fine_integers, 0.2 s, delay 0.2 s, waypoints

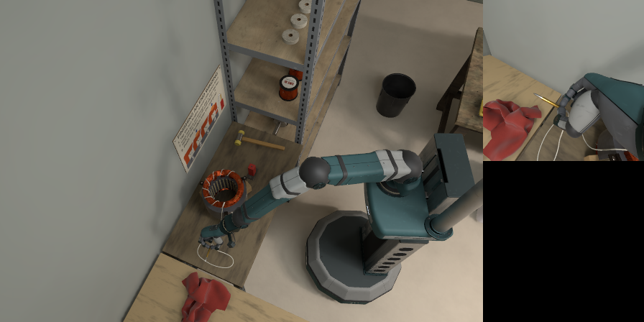R 752 217 1022, 13 42 -90, 97 -26 2, 0, tips 18 35 106, 20 51 108, 7 44 67. Base. Camera 508 603 2517, 8 -46 -88, -100 -5 -6
75197,21705,102195,-22403,-17276,-5329,0,1807,3481,10615,1981,5083,10777,651,4404,6694,0,0,0

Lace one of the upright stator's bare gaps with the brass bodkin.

75296,21433,102285,-22358,-17324,-5273,14,1849,3674,10515,1989,4837,10613,652,4404,6707,0,0,-4
